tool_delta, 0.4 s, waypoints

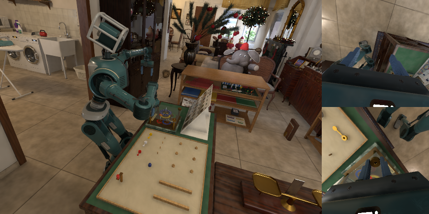R -19 608 1026, -1 100 2, -70 -2 71, 27. L -91 474 1522, 0 100 0, 95 0 -31, 86. Base. Camera 714, 4 47 88, 100 -9 0

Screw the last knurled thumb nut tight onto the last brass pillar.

R501500500500501603473 L500500500 B500500500
